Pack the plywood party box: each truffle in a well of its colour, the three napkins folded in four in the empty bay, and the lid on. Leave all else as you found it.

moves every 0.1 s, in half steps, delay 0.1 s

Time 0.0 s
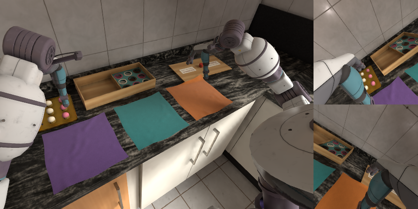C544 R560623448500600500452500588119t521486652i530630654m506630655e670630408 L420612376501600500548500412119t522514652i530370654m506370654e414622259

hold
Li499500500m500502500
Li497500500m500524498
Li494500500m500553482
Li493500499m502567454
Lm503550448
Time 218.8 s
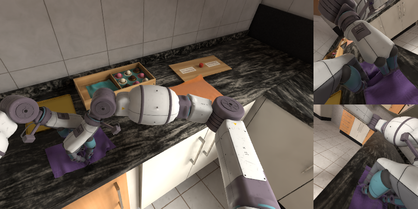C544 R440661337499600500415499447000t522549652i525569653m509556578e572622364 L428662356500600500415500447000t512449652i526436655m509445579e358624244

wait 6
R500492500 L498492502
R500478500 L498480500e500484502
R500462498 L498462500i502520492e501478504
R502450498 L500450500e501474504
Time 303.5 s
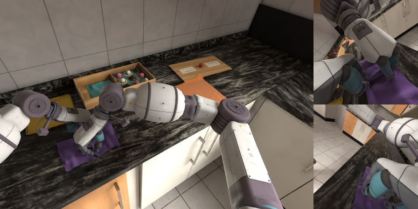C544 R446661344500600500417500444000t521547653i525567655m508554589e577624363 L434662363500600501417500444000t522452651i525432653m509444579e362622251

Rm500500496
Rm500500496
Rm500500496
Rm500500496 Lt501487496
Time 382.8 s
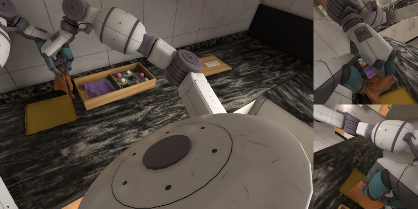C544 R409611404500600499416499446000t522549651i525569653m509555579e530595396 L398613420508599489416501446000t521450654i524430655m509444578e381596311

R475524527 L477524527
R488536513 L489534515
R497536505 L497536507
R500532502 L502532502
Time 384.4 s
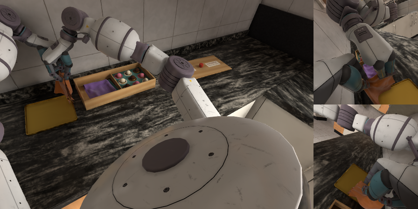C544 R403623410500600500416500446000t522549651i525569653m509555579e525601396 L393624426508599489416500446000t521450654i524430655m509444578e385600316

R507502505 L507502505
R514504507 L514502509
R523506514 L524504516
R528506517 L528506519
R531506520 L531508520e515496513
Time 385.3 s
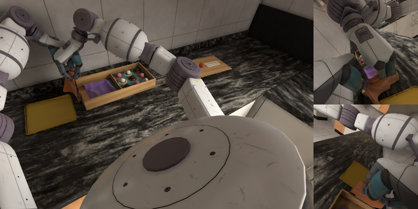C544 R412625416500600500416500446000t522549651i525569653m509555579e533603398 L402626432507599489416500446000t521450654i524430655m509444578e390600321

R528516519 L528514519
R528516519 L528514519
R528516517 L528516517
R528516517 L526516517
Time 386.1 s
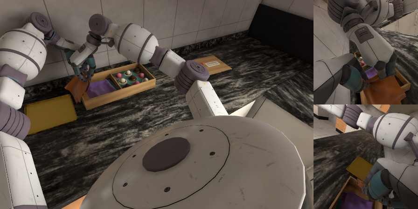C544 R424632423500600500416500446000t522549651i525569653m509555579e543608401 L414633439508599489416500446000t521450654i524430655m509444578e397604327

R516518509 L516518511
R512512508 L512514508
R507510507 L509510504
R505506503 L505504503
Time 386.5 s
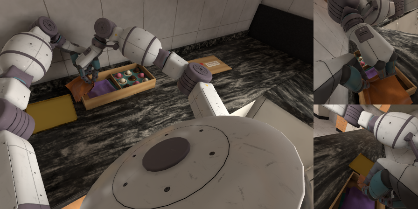C544 R428636426500600500416500446000t522549651i525569653m509555579e546610401 L418637442507599489416500446000t521450654i524430655m509444578e398605328

hold
hold
hold
hold
R504504501 L504504501
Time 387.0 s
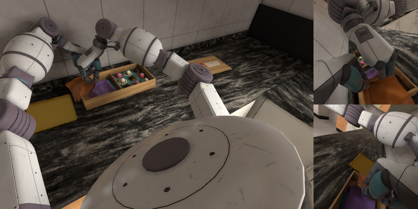C544 R428637426500600500416500446000t522549651i525569653m509555579e547611401 L418638442508599489416500446000t521450654i524430655m509444578e399606329

R509510504 L509510504
R516518507 L516518507
R520522510 L520522510
R525524511 L525524511
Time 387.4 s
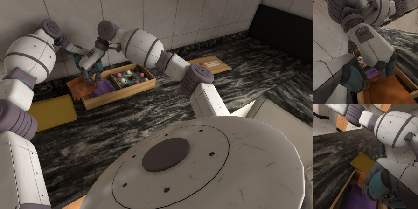C544 R431639427500600500416500446000t522549651i525569653m509555579e549612402 L421641443508599489416500446000t521450654i524430655m509444578e399607329

R525522511 L525522511
R524520509 L525522511
R524520509 L525520511
R525520511 L525518511
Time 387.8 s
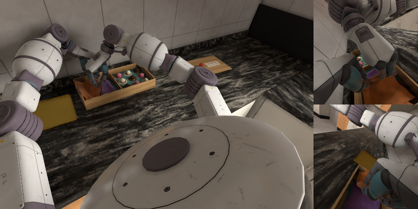C544 R436644429500600500416500446000t522549651i525569653m509555579e554615402 L426645445507599489416500446000t521450654i524430655m509444578e402609331

R525520513 L525518513
R525518513 L525518513
R525514513 L525516513
R523512512 L523512514e516496509
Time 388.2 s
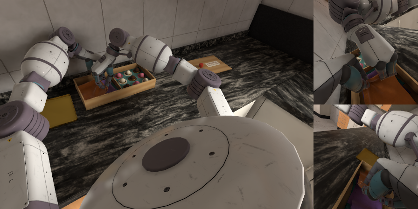C544 R441648432500600500416500446000t522549651i525569653m509555579e558617402 L431649448508599489416500446000t521450654i524430655m509444578e405612333

R518510511 L519510513
R514508509 L516506509
R512504508 L511506506
hold
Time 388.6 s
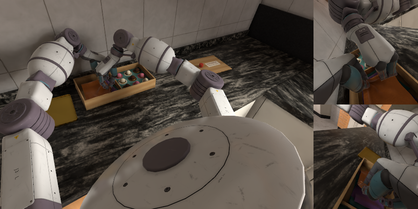C544 R445650434500600500416500446000t522549651i525569653m509555579e561618402 L435651451508599489416500446000t521450654i524430655m509444578e408611335

hold
hold
hold
hold
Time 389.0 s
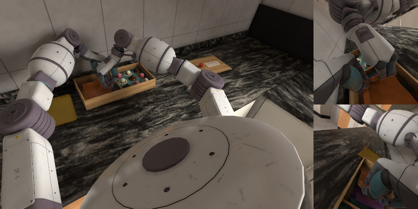C544 R446650435500600500416500446000t522549651i525569653m509555579e562619402 L436651451508599489416500446000t521450654i524430655m509444578e409611336

R502508502 L504508501
R507514503 L507512505
R505512503 L505510503
hold
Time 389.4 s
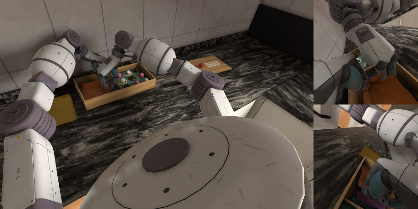C544 R446652435500600500416500446000t522549651i525569653m509555579e563619402 L436653451508599489416500446000t521450654i524430655m509444578e409612336

L500500500
R500498500
hold
Rt502511497i502490497 Li503518493
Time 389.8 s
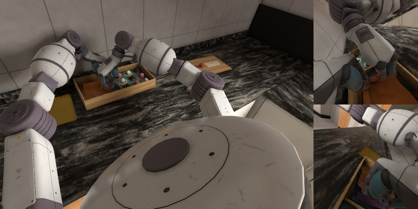C544 R446652435500600500416500446000t522549651i525569653m509555579e563620402 L436653451508599489416500446000t521450654i524430655m509444578e409612336

R500500500t501505498i501495498m500500502 Lt501488495i502511495m500500502
Rt500494501i499505501m500499509 Lt501503499i500499499m500502508
Rt500487502i498512502m500499508 Lt500513500i499490500m500501512
Rt500485502i498513502m500499511 Lt500515500i499489500m500501510
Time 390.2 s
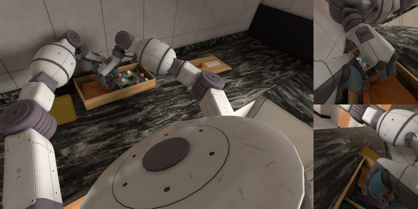C544 R447652435500600500416500446000t522547651i525570653m509554584e563620402 L436653451508599489416500446000t521452653i524430654m509445583e409612336

Rt500490501 Li499490500m500500506
Rm500499504 Lt500505500i499496500
Rm500501502 Lm499500502
hold
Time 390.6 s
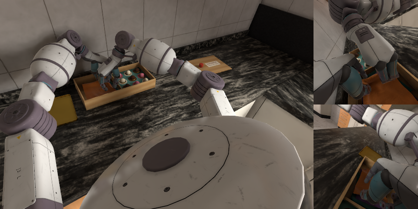C544 R447652435500600500416500446013t522534653i523582655m509554592e563620402 L436653451508599489416500446012t521465653i523419655m509446592e409612336

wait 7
R502492502 L502492502
R505484503 L505484503
R507474505 L507474503
R507470503 L507468503
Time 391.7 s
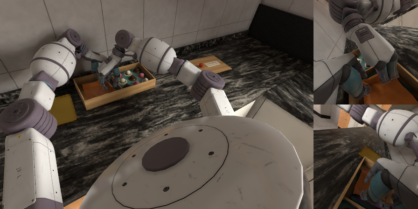C544 R447650436500600500416500446013t522534653i523582655m509555593e563619402 L437652452508599489416501446012t521465653i523419655m508446593e410611336

R505464503 L507464503
R505464503 L505464503
R502468502 L502468502
R502474502 L502472502
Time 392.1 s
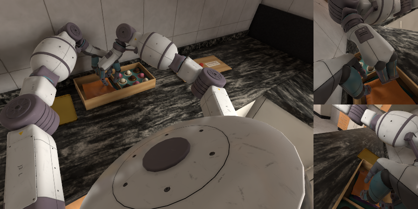C544 R448643436500600500416500446013t522534653i523582655m509555593e563615403 L438644452508599489416501446012t521465653i523419655m508446593e413608338

R502480502 L502480502
R500486502 L500486502
R500494500
R500498500 L500498500
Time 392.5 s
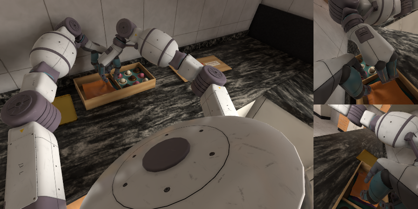C544 R449639437500600500416500446013t522534653i523582655m509555593e562613403 L438640453508599489416500446012t521465653i523419655m508446593e414605338

L500500500
hold
R502498500t500497500i500502500 L500498498t500502500i500498500
R509494504t500494501i499506500 L493490483500498500500t500505500i499495500
R520490508t500491501i499509500 L483480465502496502500t500506500i499494500e428498457
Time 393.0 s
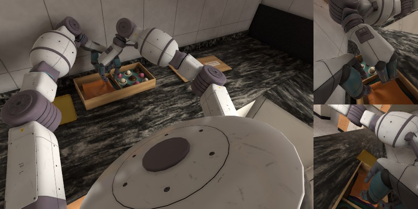C544 R449638437500600500416500446014t522534653i523582655m509555593e562613403 L438639452507599489416500446012t521465653i523419655m508446593e414605338

R533484510t500489500i499511500 L470470441504492501500
R541480512t500488500i499511500 L464466422504488501500
R546482517t500488500i499511500 L460476412502482502500
R547486521t500490500i500509500 L460488410502474500500e390508400
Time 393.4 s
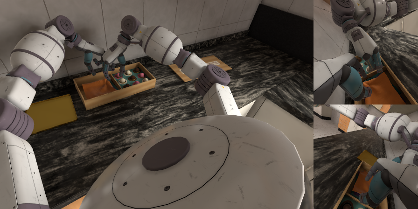C544 R455635439500600500416500446032t522522653i522594655m509555593e567612402 L433634441506599492419500441021t521471653i522413655m508446593e395605325

R548494525500502500500t500494500i500506500 L458500411500470500500e398502390
R548500525 L457504409500470500500
R548502525 L459504406500472500500
R548502527500502498500 L457506407500472500500
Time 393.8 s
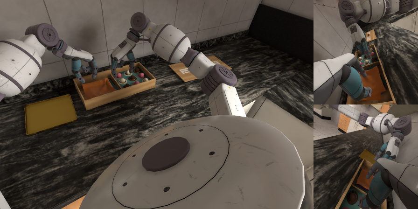C544 R465634444499600500416499447045t522513653i522603655m509555593e573611402 L424633422506600494433500426021t521471653i522413655m508446593e373606303

R546504527 L457506409498470500500e442494395
R546504527500502500500 L458506411498470500500e448492392
R546504527500502500500e526496497 L460502410500472502500e457492396
R548506527 L459508408498472502500e463498397
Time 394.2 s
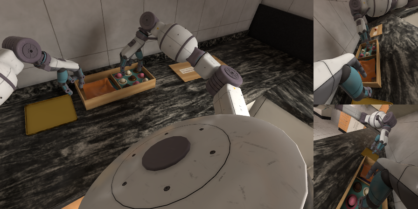C544 R475634450499600500415499448046t522513653i522603655m509555593e579612401 L415634403506600496451500413021t521471653i522413655m508446593e360605280

R546498527500502500500 L458500411500472500500e469492398
R546506526 L457508409500472500500
R546508527500502498500 L458508411498470502500
R547500529 L458502413498470502500
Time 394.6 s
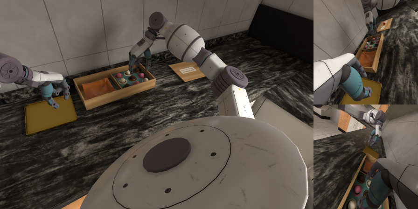C544 R486636455500600499414499449046t522513653i522603655m509555593e584612401 L406636383505600498471500404021t521471653i522413655m508446593e353605257

R548504525500502500500 L460506410498472502500
R548504525 L459506408500472502500e493502395
R546502527502502500500 L460504410500472502500e500496398
R546504527502502498500 L460504410498470500500
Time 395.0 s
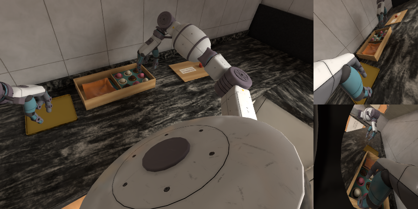C544 R496636461499600499414499450046t522513653i522603655m509555593e588612400 L397636364504600499492500400021t521471653i522413655m508446593e350606234

R546502527500502498500 L458504411498470500500
R548508527 L458510411498472502500
R546502527500502500500 L458504413498472502500
R546502527 L460504410498470502500
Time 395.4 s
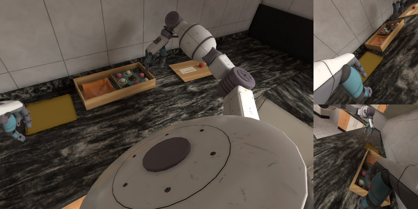C544 R506637467500600499413499451046t522513653i522603655m509555593e591611399 L388638345503600501514500401021t521471653i522413655m508446593e352607212

R548504527502502500500 L460504410498470502500
R546504526502502500500 L460506412498472502500
R541504522500502498500 L464504422498476502500
R533502520500502498500 L471504434498478502500
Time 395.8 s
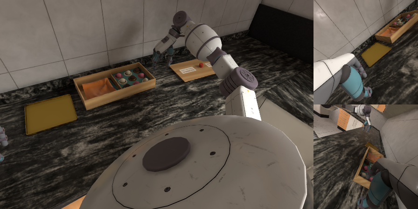C544 R516637473499600500412499452046t522513653i522603655m509555593e593611399 L379639325502600501536500407021t521471653i522413655m508446593e357610191

R524502516 L476504452498484502500
R519502513 L483504465498488500500
L492502481
hold
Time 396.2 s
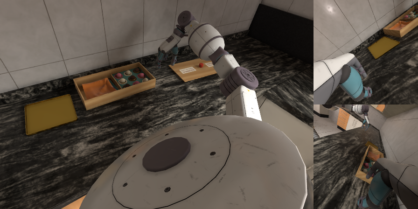C544 R522638476500600500412500453046t522513653i522603655m509555593e593610399 L374639314500600501547501412021t521471653i522413655m508446593e362611180

hold
hold
R500500500
hold
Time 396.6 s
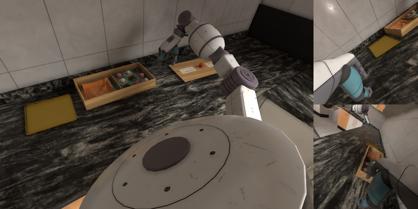C544 R522638477500600500412500453046t522513653i522603655m509555593e593610399 L374639313500600500548500412021t521471653i522413655m508446593e362611179

Rt500497500i501504500m499500505
Rt500489501i504512501m498505526
Rt500480500i507517501m498532552
Rt500479499i510521499m500563554
Rt500484498i505511499m502567535
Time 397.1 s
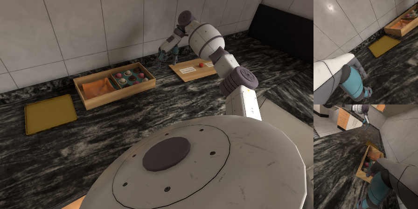C544 R522638477500600500412500453064t521502654i525615656m507560620e593610399 L374639313500600500548500412021t521471653i522413655m508446593e362611179

Ri505508498m502541510
Rm501521500
hold
hold
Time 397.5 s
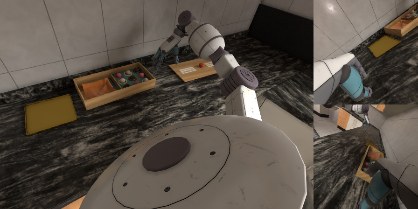C544 R522638477500600500412500453118t521487652i532627655m509624655e593610399 L374639313500600500548500412021t521471653i522413655m508446593e362611179

B500498500
B500494500
B501490500
B501486500
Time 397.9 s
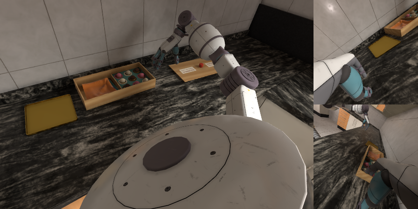C544 R523638477500600500412500453119t521486652i533627655m509630654e594610399 L374639314501600500548500412021t521471653i522413655m508446593e363611180

B501481500
B501478500
B502475500
B502472499
